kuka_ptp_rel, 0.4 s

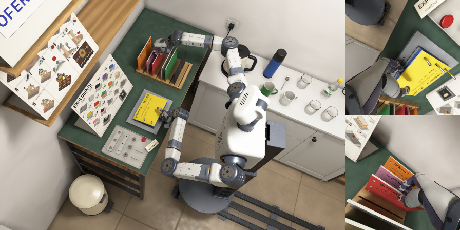R joints 53 80 -60 78 77 -46 13, 556 -598 149, 0 0 -100, 98 -22 0, 0, tips 15 40 124, 24 53 125, 7 53 125, -10 40 61, -21 39 55. L joints 52 -4 -89 90 23 -74 -116, 469 -214 65, 79 -52 -31, 30 -12 95, 36, tips 15 -20 124, 23 -69 124, 5 -73 122, -10 -41 64, -21 -39 59. Torso joints 778. Camera 398 645 1703, -1 -46 -89, -98 -17 10

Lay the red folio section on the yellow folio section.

R: PTP_REL {A1 0.38, A2 0.36, A3 0.29, A4 0.73, A5 -0.24, A6 -0.73, A7 0.41}
R: SET_ring({ring_x 0.2, ring_y 0.8, ring_z -3.5})
R: SET_little({little_x -0.5, little_y 1.4, little_z -2.0})
L: PTP_REL {A1 -0.13, A2 0.59, A3 -0.19, A4 2.27, A5 -0.42, A6 -1.44, A7 0.87}
L: GRIP(50.7)
L: SET_index({index_x 0.4, index_y -2.9, index_z 1.3})
L: SET_middle({middle_x 1.3, middle_y -0.7, middle_z 2.1})
L: SET_ring({ring_x 0.1, ring_y 1.7, ring_z 1.0})
